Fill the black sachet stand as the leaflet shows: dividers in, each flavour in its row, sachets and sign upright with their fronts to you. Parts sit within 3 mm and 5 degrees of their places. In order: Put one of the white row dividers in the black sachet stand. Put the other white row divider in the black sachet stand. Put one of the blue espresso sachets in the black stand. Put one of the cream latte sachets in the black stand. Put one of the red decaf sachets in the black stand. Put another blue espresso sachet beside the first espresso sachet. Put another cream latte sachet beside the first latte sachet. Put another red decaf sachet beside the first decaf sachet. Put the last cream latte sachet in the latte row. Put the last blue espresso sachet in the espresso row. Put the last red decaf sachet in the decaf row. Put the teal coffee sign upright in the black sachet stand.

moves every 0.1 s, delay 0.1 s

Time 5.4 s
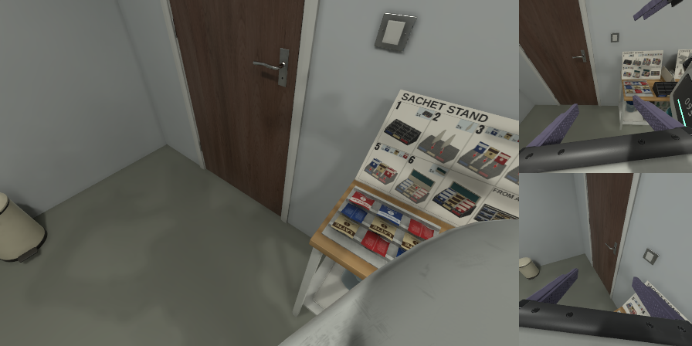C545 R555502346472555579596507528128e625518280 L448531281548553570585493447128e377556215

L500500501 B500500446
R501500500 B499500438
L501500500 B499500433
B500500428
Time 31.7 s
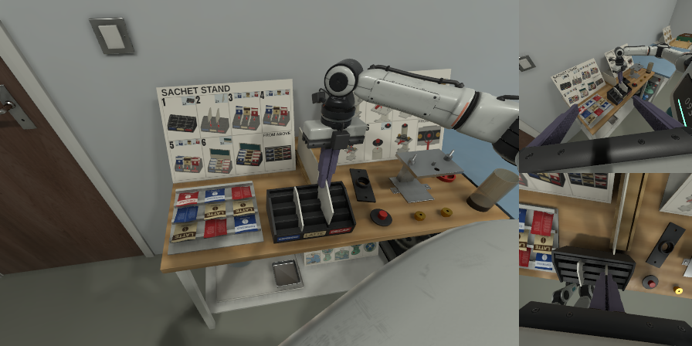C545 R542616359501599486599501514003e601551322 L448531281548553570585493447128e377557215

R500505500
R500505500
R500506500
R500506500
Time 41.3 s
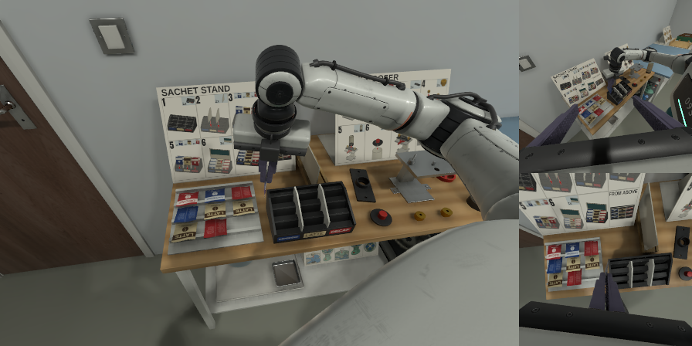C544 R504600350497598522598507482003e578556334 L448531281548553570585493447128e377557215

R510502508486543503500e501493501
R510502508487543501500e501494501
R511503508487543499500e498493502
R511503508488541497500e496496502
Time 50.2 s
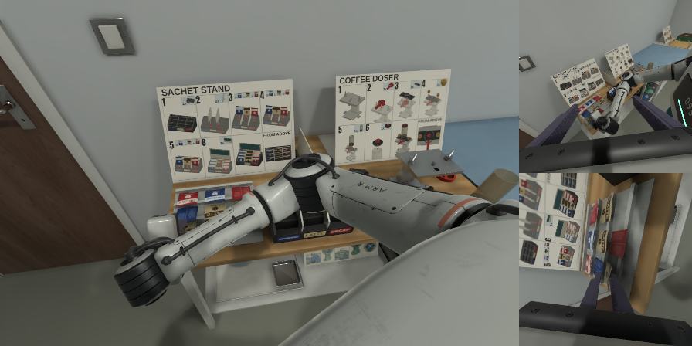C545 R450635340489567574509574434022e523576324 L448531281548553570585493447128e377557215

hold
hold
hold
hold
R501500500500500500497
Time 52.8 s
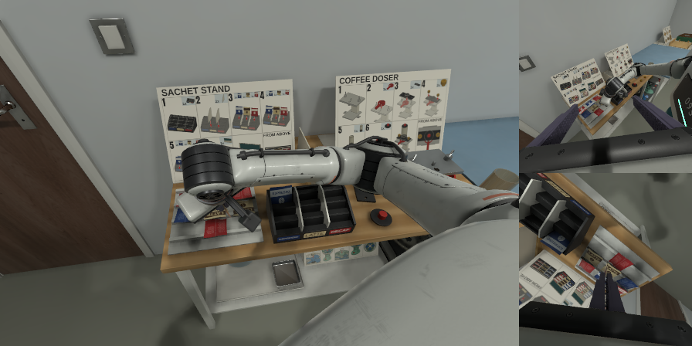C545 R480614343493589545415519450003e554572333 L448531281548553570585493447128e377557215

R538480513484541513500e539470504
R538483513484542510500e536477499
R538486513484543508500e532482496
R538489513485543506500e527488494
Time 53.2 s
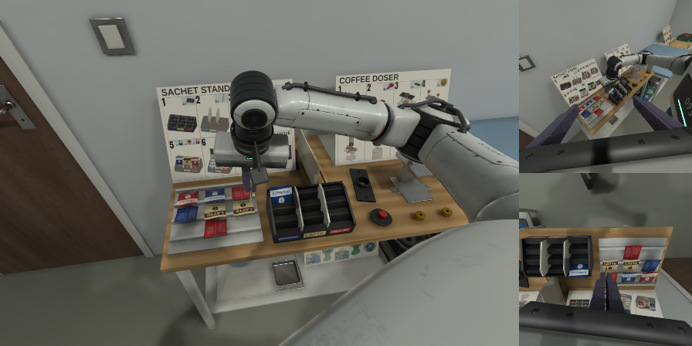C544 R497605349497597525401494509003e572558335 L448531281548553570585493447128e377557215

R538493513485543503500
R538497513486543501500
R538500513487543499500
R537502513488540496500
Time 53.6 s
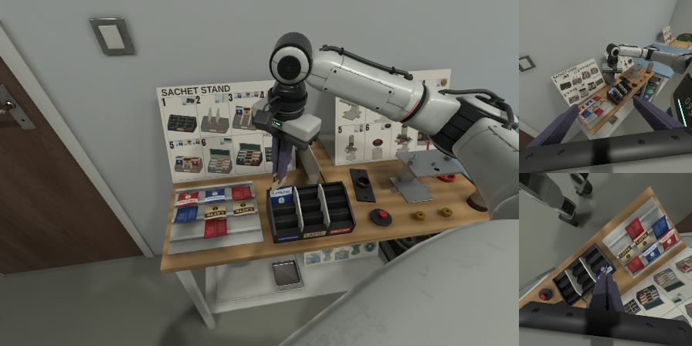C545 R514602355499600503429497571003e584554332 L448531281548553570585493447128e377557215

R534504512489536495500e511493496
R528508510492528495500e511491496
R522511508495518496500e509495496
R514511505497509498500
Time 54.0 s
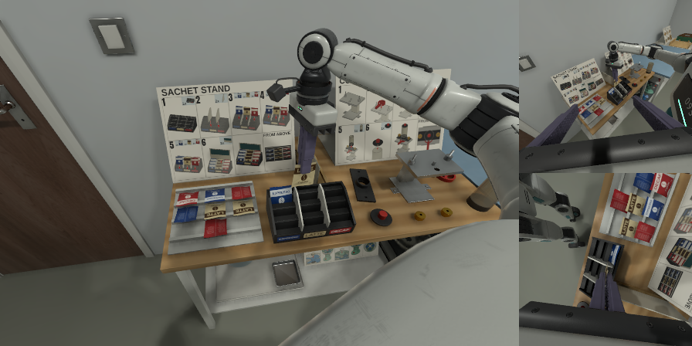C545 R529603360502599485477515596003e589552329 L448531281548553570585493447128e377557215

R506508504499503499500
R502504502
hold
R501500500501500500500
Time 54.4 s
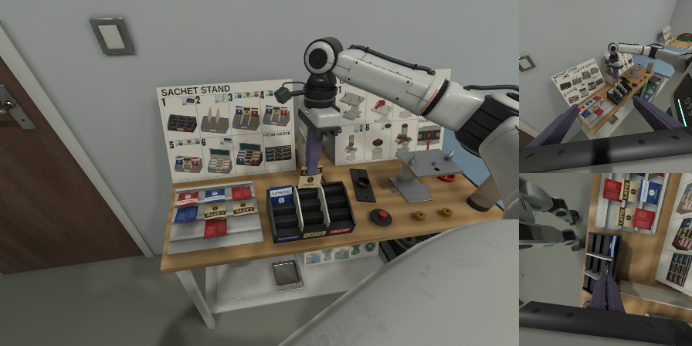C545 R533607362503598482486518597003e590552329 L448531281548553570585493447128e377557215

hold
R500500500
hold
hold
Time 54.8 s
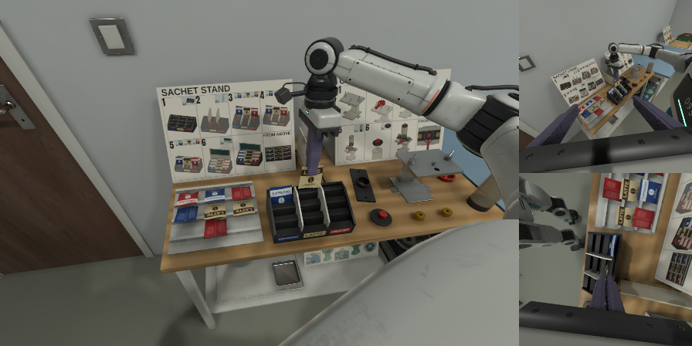C545 R533607362503599483486517597003e591552329 L448531281548553570585493447128e377557215

R499503500500500499500
R499507500500500498500
R499514500500499498500
R499520500
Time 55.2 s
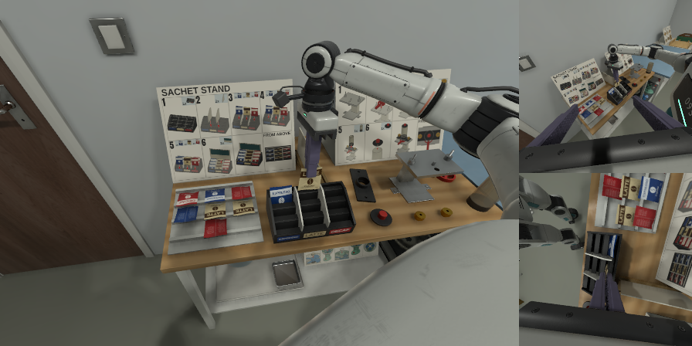C545 R533609362504598483486518597003e590552329 L448531281548553570585493447128e377557215

R499521500
R500520499
R500518498
R501516498
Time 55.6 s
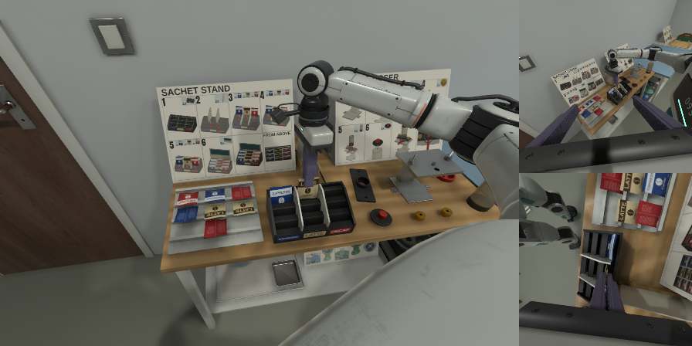C545 R533619361505598483485518597003e590555329 L448531281548553570585493447128e377557215

R501512498
R500508499
hold
R500501500
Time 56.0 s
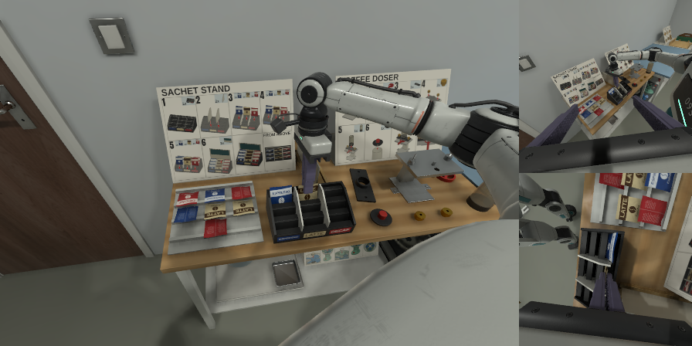C545 R533623361505598483485518597003e590557328 L448531281548553570585493447128e377557215

hold
hold
R500500500500500500511
hold
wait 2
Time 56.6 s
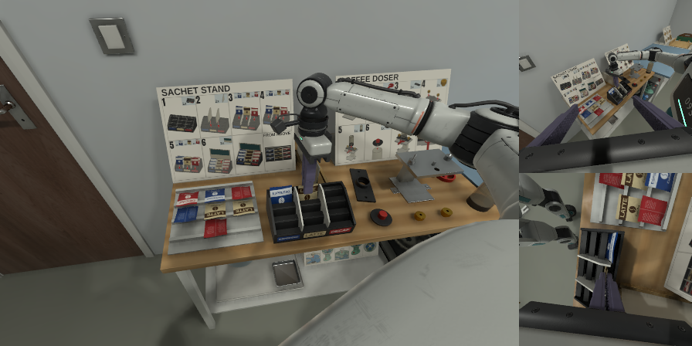C545 R533623361505598483485517597010e590557328 L448531281548553570585493447128e377557215

hold
hold
R500499500
R499493501500499500500
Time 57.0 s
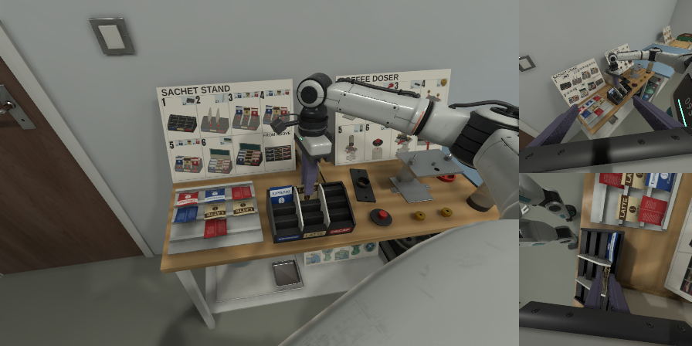C544 R533623361505598483485518597014e590557328 L448531281548553570585493447128e377557215

R497486501501497500508
R491482499503489502500
R486482496505481504500
R481487493508472504500
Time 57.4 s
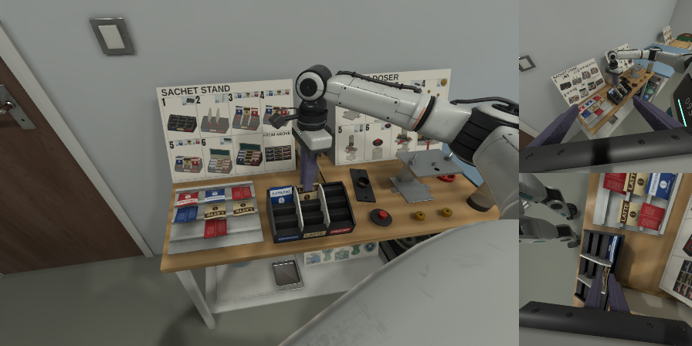C545 R531618361505599486477515596014e590556328 L448531281548553570585493447128e377557215

R476493490510464504500
R472496487511459503500
R471497486512458501500e493498504
R472498486512458499500
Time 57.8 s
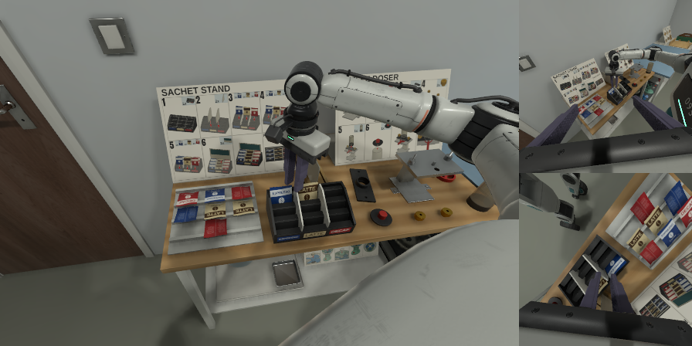C545 R520614356503600503431500572022e589555329 L448531281548553570585493447128e377557215

R472498486513458497500
R472499485513458494500
R471501485513459492500
R471504486514459490500
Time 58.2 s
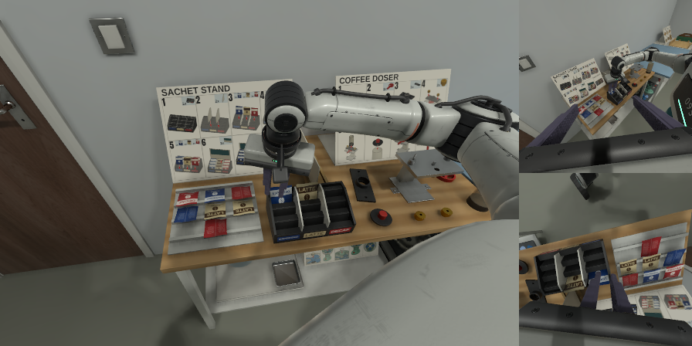C545 R508613350499597524401496514022e583556332 L448531281548553570585493447128e376557215

R472506486515460489500e472502508
R472508486515461486500
R472510486515462484500
R471512485516463482500
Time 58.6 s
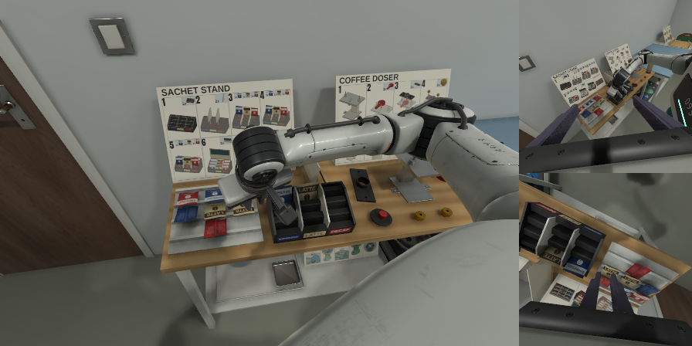C544 R495616344495590544413518454022e570558336 L448531281548553570585493447128e376556215

R472512485516464480500
R472512485516466479500e451501500
R472513486517467478500e449498497
R475514488515471478500e452498494
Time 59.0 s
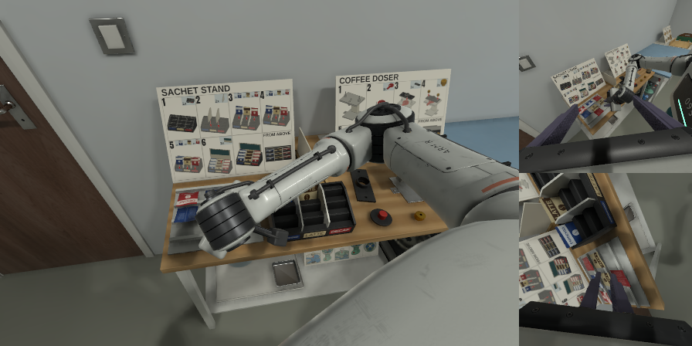C545 R482621337492579561459554426022e550560337 L448531281548553570585493447128e377556215

R479516490513477481500
R485517495509485487500
R491518499505491492500
R496515501502496496500
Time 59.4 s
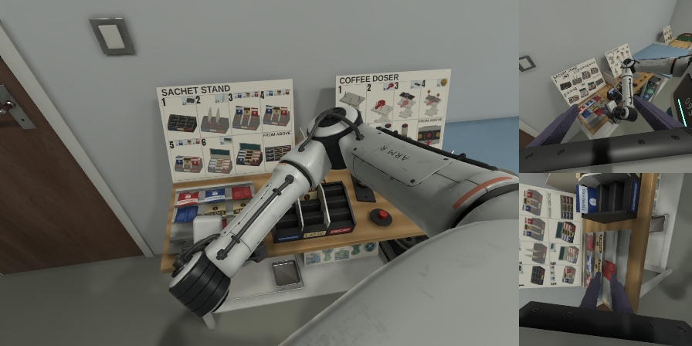C544 R472628333489567573504574433022e532561334 L448531281548553570585493447128e377556215

R499511501
hold
hold
R500500501
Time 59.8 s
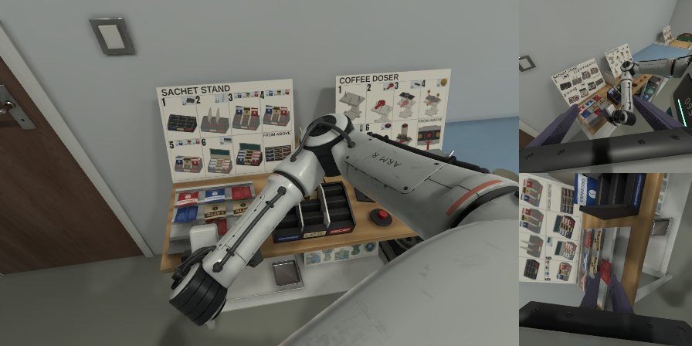C545 R471633334489566574510575434022e530563333 L448531281548553570585493447128e377557215

hold
hold
R500503500
R500507501
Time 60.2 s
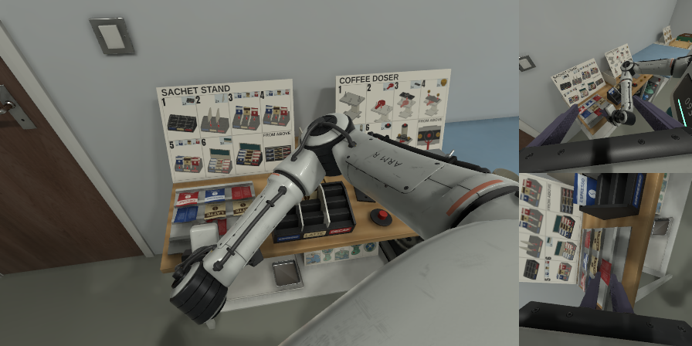C545 R471633334489567574509575434022e530563333 L448531281548553570585493447128e377557215

R500512502
R499514504
R499511507
R499506509
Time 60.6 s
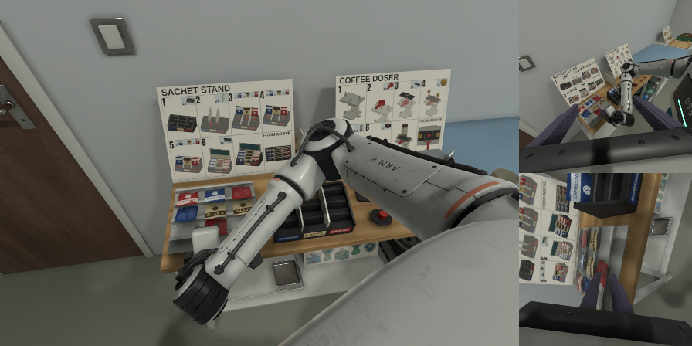C545 R471638335489567574509575434022e530565332 L448531281548553570585493447128e377557215

R499500509
R499495509
R498492509
R498491509e501489504
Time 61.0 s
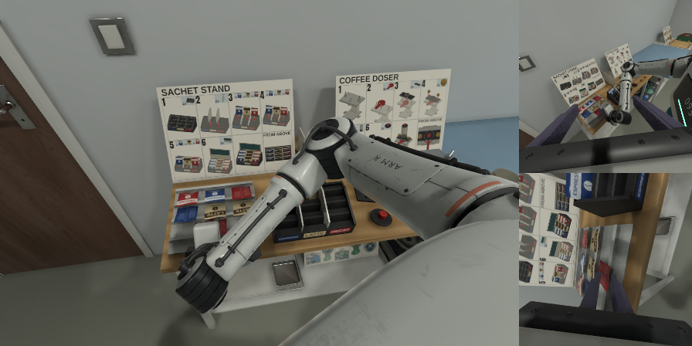C545 R471638339489567574509575434022e532564333 L448531281548553570585493447128e377557215

R499493508e501490503
R499496507e503495502
hold
hold
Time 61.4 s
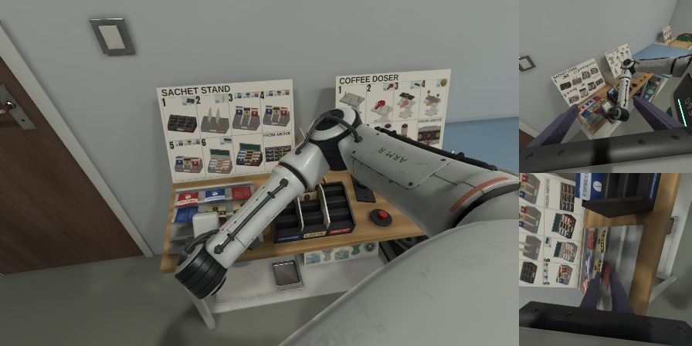C544 R470636343489567574509575434022e533561334 L448531281548553570585493447128e377557215

hold
R500499500500500500484
hold
hold
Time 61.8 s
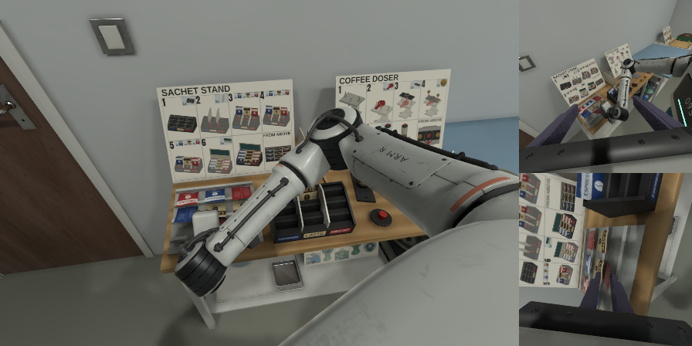C545 R470635343489567574509575434022e533560334 L448531281548553570585493447128e377557215

hold
hold
hold
hold
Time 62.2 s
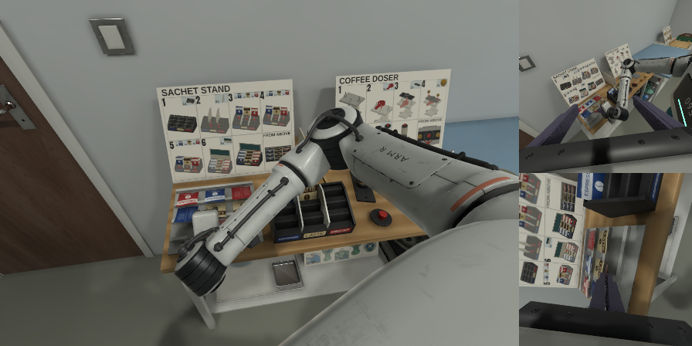C545 R470635343489567574509575434003e533560334 L448531281548553570585493447128e377557215

hold
R500498497
R501493493
R504486488499500500500
R508481487498500499500
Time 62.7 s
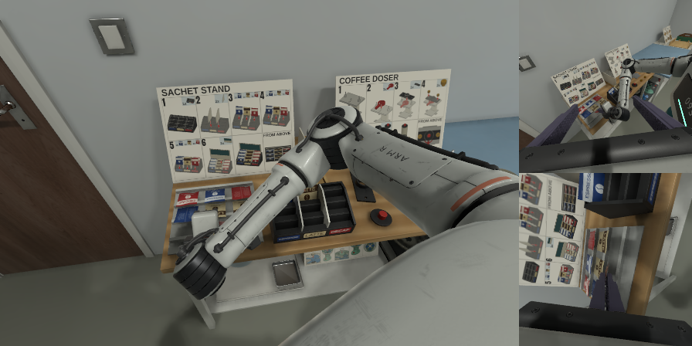C545 R470633341489567573509574434003e533560334 L448531281548553570585493447128e377557215

R517475495494500498500
R525470504491500498500
R531468509489500498500
R533467512488501498500e553469508
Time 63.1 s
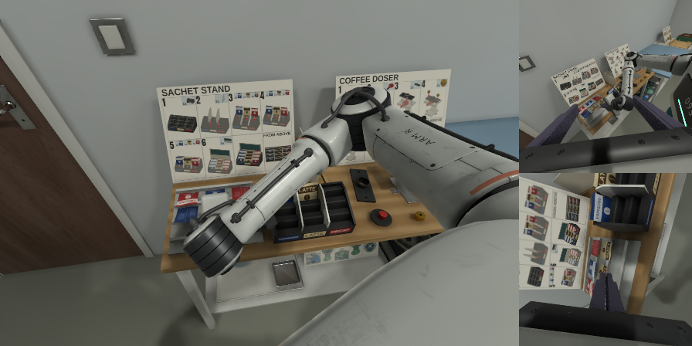C545 R479621339490575566511567426003e542553338 L448531281548553570585493447128e377557215

R534468513487501498500e555469502
R535471514486500498500
R538477514486500497500
R540482515485500497500
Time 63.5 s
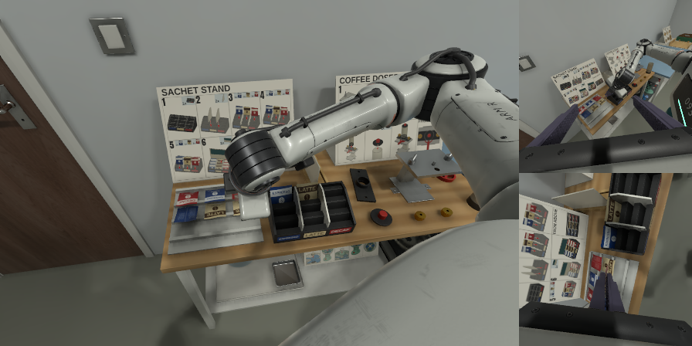C545 R495607345492587549513550414003e567540338 L448531281548553570585493447128e377557215

R542487516484501497500
R544492516484501497500
R546498516483500497500
R547500517482500497500
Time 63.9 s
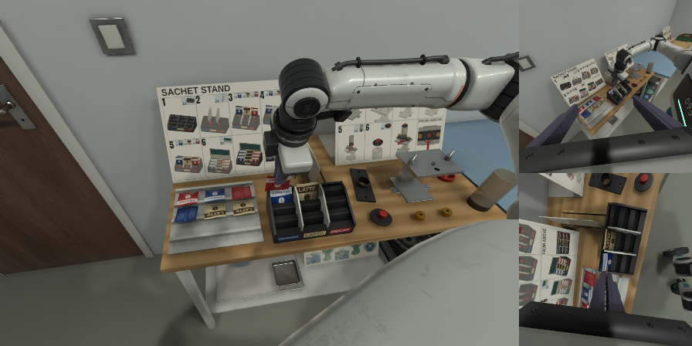C544 R514602352496596526514526405003e590537330 L448531281548553570585493447128e377557215

R547500517482500496500
R547501516483500496500
R545502516484500497500
R542503515486500497500e504499496
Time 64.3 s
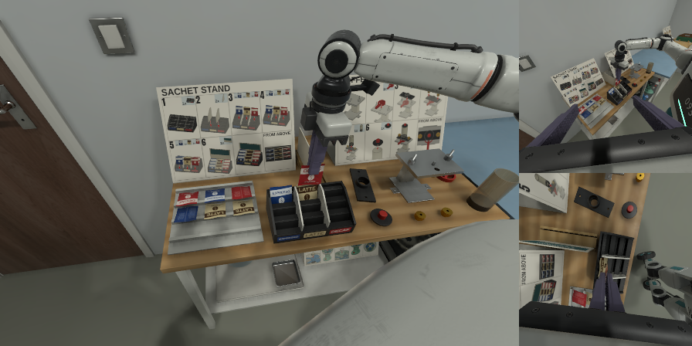C545 R535602359500600498514499401003e600538323 L448531281548553570585493447128e377557215

R535507512489499497500e501498499
R526511510493499498500
R515511506497500499500
R508508503
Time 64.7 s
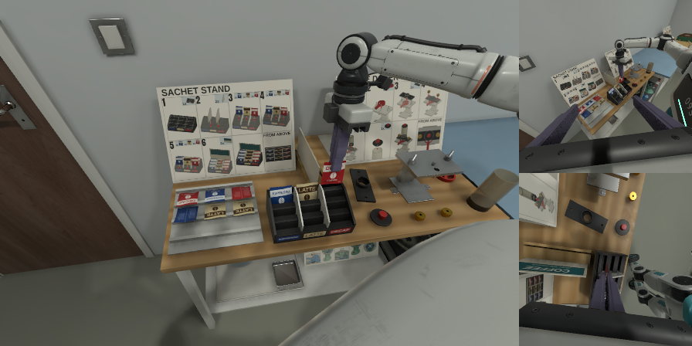C545 R549606364502599483515483403003e601538323 L448531281548553570585493447128e377557215

hold
R500501501
hold
hold
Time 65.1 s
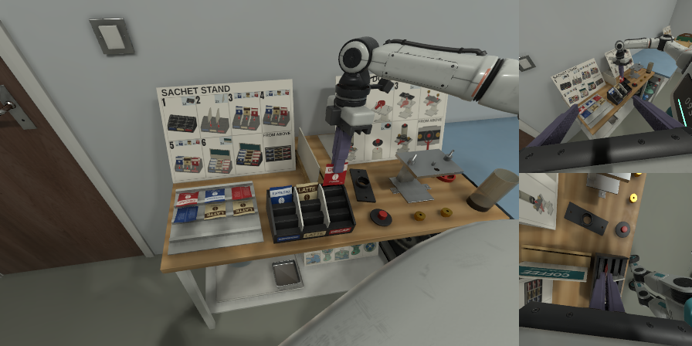C544 R550608365502599483515483403003e602539322 L448531281548553570585493447128e377557215

R500500500
hold
hold
hold
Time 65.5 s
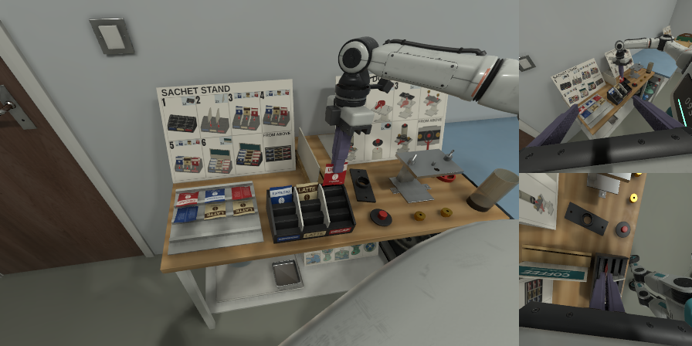C545 R550608365502599483515483403003e601539322 L448531281548553570585493447128e377557215

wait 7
R501503499
R501507499499500499500
R501514499
R501519500
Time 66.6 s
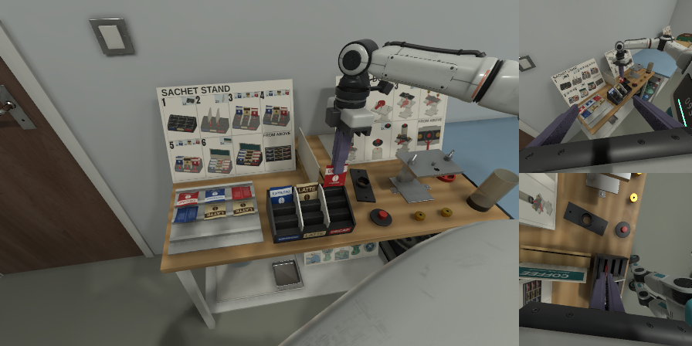C544 R551609364503598483514483403003e601539323 L448531281548553570585493447128e377557215

R501521499
R500520498
R500518498
R500515498
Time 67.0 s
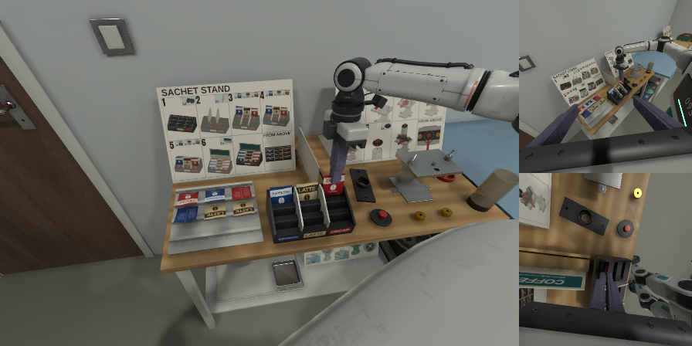C545 R551618364503598482514482403003e601541323 L448531281548553570585493447128e377557215

R500511498
R500507499
hold
R500501500
